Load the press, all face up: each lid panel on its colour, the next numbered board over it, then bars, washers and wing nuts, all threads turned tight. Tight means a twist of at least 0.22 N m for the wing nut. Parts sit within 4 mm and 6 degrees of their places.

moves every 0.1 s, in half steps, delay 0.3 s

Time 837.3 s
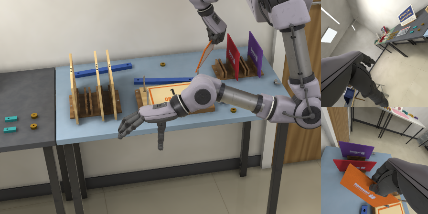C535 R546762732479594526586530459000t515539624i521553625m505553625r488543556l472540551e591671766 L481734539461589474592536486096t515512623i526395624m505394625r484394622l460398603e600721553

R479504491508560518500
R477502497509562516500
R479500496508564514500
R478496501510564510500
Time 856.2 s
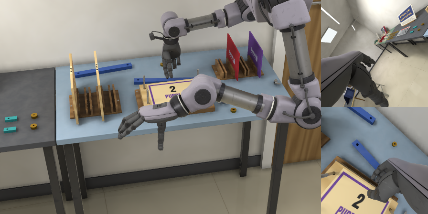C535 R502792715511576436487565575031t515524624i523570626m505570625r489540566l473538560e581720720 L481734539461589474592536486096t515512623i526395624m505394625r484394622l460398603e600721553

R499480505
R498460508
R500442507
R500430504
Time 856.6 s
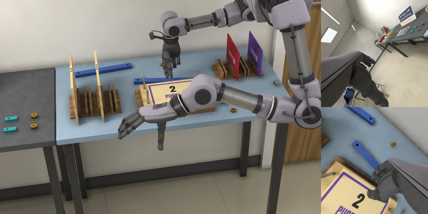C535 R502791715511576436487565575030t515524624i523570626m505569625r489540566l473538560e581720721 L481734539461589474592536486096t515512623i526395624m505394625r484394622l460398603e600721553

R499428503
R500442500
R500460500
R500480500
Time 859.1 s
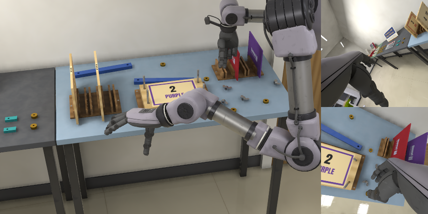C535 R554770698488576437514565575030t515524624i523570626m505569625r489540566l473538560e637712687 L473734539455589489582536455096t515512623i526395624m505394625r484394622l460398603e588721510

R522488533505516491500t500505500i500495500m500495500
R536480558510526485500i499494500m500495500
R547476575512534479500t500505500m500495500
R554474586514542473500t500503499m500498499
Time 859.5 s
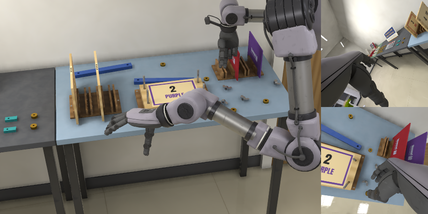C535 R555770699488577437516564575030t515524624i522569626m505569625r489540566l473538560e637711689 L473734539455589489582536455096t515512623i526395624m505394625r484394622l460398603e588721510

R557476591518548468500t501509498i500495499m500496499r500501498l500500498
R560484591521550468500t500501500i500499500m500499500r500500501l500499500
R564492586524552471500t500502500i500498499m500498500r500500501l500500499
R565498582527554473500t499497501i500502500m500501500l500500501
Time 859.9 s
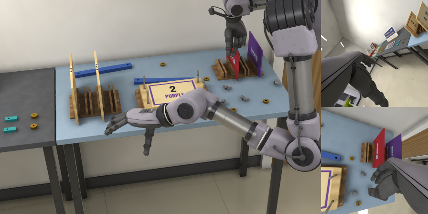C535 R564766714485584448544553572019t515530624i522564626m505564625r489540566l473538560e641696705 L473734539455589489582536455096t515512623i526395624m505394625r484394622l460398603e588721509

R569504580530556473500m500501500
R570508575533556475500
R569508567535554477500
R553506549528542482500t500499500
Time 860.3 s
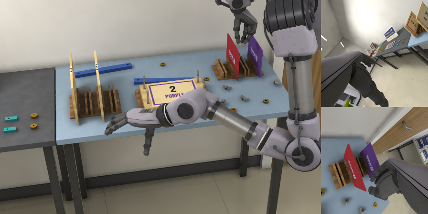C535 R578764734488594469580527554014t515533624i522561625m505562625r489540566l473537559e639685715 L473734539455589489582536455096t515512623i526395624m505394625r484394622l460398603e588721510

R534504531520528488500
R519502515511514493500
R505500504
hold
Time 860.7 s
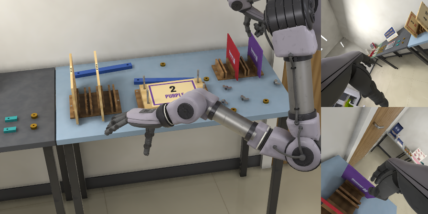C535 R591765749496600493597505525016t515531624i522563625m505563625r489540566l473538559e638687714 L473734539455589489582536455096t515512623i526395624m505394625r484394622l460398603e588721510

hold
hold
hold
R499500502
hold
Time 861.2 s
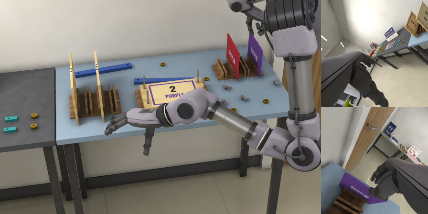C535 R595766752500600499599500517017t515531624i522563625m505563625r489540566l473538559e638688713 L473734539455589489582536455096t515512623i526395624m505394625r484394622l460398603e588721510

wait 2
R500510500
R502522501502500501500
R503534500
R503542500t500501500i500499500m500499500
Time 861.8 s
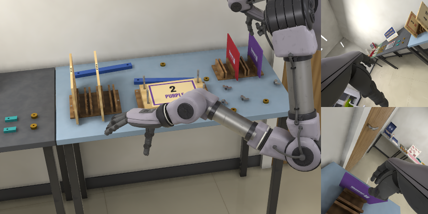C535 R595766752500600499599500517017t515531624i522563625m505563625r489540566l473538559e638689713 L473734539455589489582536455096t515512623i526395624m505394625r484394622l460398603e588721510

R501540498t500504500i500496500m500496500
R500534500
R500522500t500504500i500496500m500496500
R500510500501500498500t500504500i500496500m500496500
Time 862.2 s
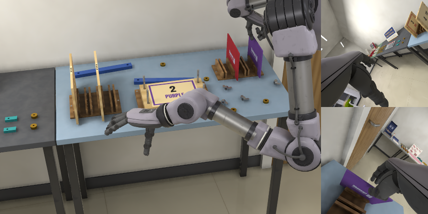C535 R595772752500600500599500517017t515531624i522563625m505563625r489540566l473538559e636697707 L473734539455589489582536455096t515512623i526395624m505394625r484394622l460398603e588721510

Rt500504500i500496500m500496500
Rt500504500i500495500m500496500
Rt500504500i500495500m500496500
Rt500499500m500501500
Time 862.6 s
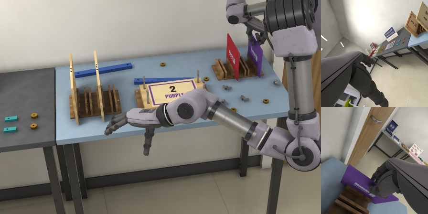C535 R595778752500600500599500517007t515535624i521558625m505558625r489540566l473538559e633702703 L473734539455589489582536455096t515512623i526395624m505394625r484394622l460398603e588721510

R500502500t501509497i500497498m500497498r500500499l500500499
Rt502518493i499493496m500493496r500500497l500500497
R500498500t503525489i499490495m500490495
R500490500t503523490m500490495r500500497
